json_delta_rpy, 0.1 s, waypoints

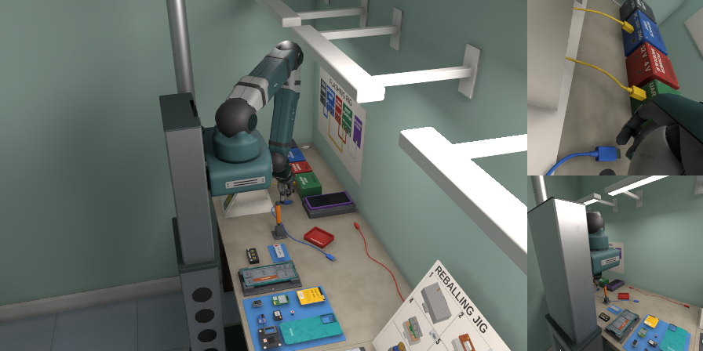R 275 260 23, -1 -14 -99, 57 81 -12, 20, tips 17 22 106, 17 71 108, 7 43 74. Base. Camera -139 -1260 1095, 18 83 -52, 97 -23 -3

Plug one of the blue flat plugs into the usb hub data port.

{"arm": {"position": {"x": 9.5, "y": 5.3, "z": 4.7}, "rotation": {"roll": -1.6, "pitch": -10.1, "yaw": 13.3}, "thumb": {"thumb_x": -0.1, "thumb_y": -0.3, "thumb_z": 0.1}, "index": {"index_x": -0.1, "index_y": 0.4, "index_z": 0.3}, "middle": {"middle_x": 0.0, "middle_y": 0.0, "middle_z": -0.2}}}
